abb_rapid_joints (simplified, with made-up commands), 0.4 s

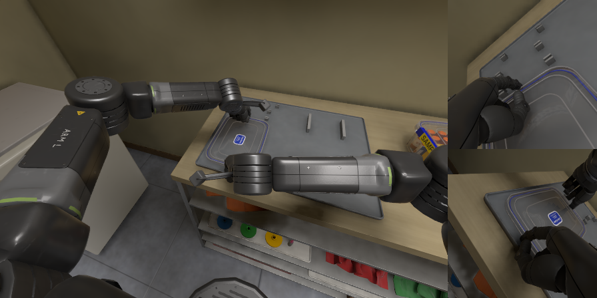R joints 89 8 -97 111 45 -80 84, 395 110 866, 0 0 -100, 90 43 0, 0, tips 33 78 95, 29 108 122, 5 40 64, -10 37 59, -22 38 54. L joints 96 31 -103 78 61 -55 61, 648 160 865, 0 0 -100, -100 0 0, 0, tips 33 -78 95, 29 -114 120, 6 -40 64, -10 -38 59, -22 -38 55. Torso joints 247. Base. Head 19 43. Camera 111 29 1335, 63 24 -74, 33 -94 -3
T_ROB_R: MoveAbsJ [89.0,7.5,-96.7,111.2,44.7,-79.5,84.1], v10, fine, tool0;
T_ROB_R: g_MoveTo 0.0;
T_ROB_R: Set_thumb [33.2,78.1,94.8];
T_ROB_R: Set_index [29.3,107.9,122.3];
T_ROB_R: Set_middle [5.3,40.1,63.8];
T_ROB_R: Set_ring [-9.6,37.3,58.9];
T_ROB_R: Set_little [-21.6,37.9,54.2];
T_ROB_L: MoveAbsJ [95.6,31.2,-103.2,78.4,60.7,-54.9,60.7], v10, fine, tool0;
T_ROB_L: g_MoveTo 0.0;
T_ROB_L: Set_thumb [32.7,-78.1,94.7];
T_ROB_L: Set_index [29.3,-113.7,119.9];
T_ROB_L: Set_middle [5.8,-40.3,64.5];
T_ROB_L: Set_ring [-9.7,-37.6,58.8];
T_ROB_L: Set_little [-22.3,-37.7,54.6];
Set_torso [247.4];
Set_base [0.0,0.0,0.0];
Set_head [19.5,43.0];

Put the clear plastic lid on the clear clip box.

T_ROB_R: MoveAbsJ [89.8,6.7,-97.9,113.2,39.8,-82.5,86.8], v20, fine, tool0;
T_ROB_R: Set_thumb [32.6,78.8,94.7];
T_ROB_R: Set_index [28.6,110.1,121.5];
T_ROB_R: Set_middle [5.2,40.1,64.5];
T_ROB_R: Set_ring [-9.6,37.4,58.7];
T_ROB_R: Set_little [-21.4,37.9,54.2];
T_ROB_L: MoveAbsJ [97.6,29.2,-101.3,73.5,70.6,-59.9,52.1], v50, fine, tool0;
T_ROB_L: Set_thumb [32.6,-78.2,94.7];
T_ROB_L: Set_index [29.0,-110.1,121.4];
T_ROB_L: Set_middle [5.6,-39.5,64.7];
T_ROB_L: Set_ring [-9.5,-37.8,59.6];
T_ROB_L: Set_little [-22.2,-37.7,54.5];
Set_base [0.0,-0.1,0.0];
